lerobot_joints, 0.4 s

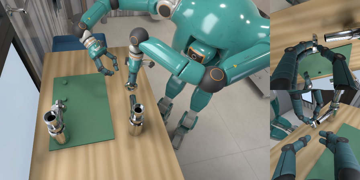R joints 8 79 7 103 -47 75 -174, 378 -325 907, 5 83 -56, 100 -5 1, 21, tips 0 -20 146, 12 19 146, -12 19 146. L joints 102 -4 -62 72 -113 100 121, 372 -220 887, 9 -1 -100, 88 47 8, 8, tips 0 13 145, 12 -12 146, -12 -12 147. Torso joints 434. Base. Camera 853 57 1508, -56 -30 -77, -55 83 7
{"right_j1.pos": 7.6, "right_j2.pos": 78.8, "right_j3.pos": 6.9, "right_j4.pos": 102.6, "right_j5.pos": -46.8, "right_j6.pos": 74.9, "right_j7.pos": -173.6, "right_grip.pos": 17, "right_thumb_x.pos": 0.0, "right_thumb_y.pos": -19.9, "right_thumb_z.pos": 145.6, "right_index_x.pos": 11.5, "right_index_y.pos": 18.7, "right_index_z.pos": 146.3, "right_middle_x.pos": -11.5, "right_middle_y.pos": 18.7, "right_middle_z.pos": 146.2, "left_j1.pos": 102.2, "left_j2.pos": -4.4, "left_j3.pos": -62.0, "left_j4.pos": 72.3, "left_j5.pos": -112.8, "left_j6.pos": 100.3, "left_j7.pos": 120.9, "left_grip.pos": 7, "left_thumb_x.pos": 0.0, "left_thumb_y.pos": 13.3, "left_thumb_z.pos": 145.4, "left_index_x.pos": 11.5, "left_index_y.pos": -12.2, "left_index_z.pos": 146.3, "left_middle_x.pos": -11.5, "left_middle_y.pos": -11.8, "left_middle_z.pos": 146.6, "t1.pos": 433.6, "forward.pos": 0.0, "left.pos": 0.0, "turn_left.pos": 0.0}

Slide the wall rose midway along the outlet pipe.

{"right_j1.pos": 7.7, "right_j2.pos": 78.8, "right_j3.pos": 6.8, "right_j4.pos": 102.5, "right_j5.pos": -46.9, "right_j6.pos": 74.9, "right_j7.pos": -173.6, "right_grip.pos": 17, "right_thumb_x.pos": 0.0, "right_thumb_y.pos": -19.9, "right_thumb_z.pos": 145.6, "right_index_x.pos": 11.5, "right_index_y.pos": 18.8, "right_index_z.pos": 146.3, "right_middle_x.pos": -11.5, "right_middle_y.pos": 18.8, "right_middle_z.pos": 146.1, "left_j1.pos": 104.7, "left_j2.pos": -7.5, "left_j3.pos": -67.8, "left_j4.pos": 66.2, "left_j5.pos": -110.8, "left_j6.pos": 98.9, "left_j7.pos": 132.0, "left_grip.pos": 0, "left_thumb_x.pos": 0.0, "left_thumb_y.pos": 1.2, "left_thumb_z.pos": 140.2, "left_index_x.pos": 11.5, "left_index_y.pos": -4.0, "left_index_z.pos": 143.5, "left_middle_x.pos": -11.5, "left_middle_y.pos": -2.1, "left_middle_z.pos": 142.6, "t1.pos": 433.8, "forward.pos": 0.0, "left.pos": 0.2, "turn_left.pos": 0.0}
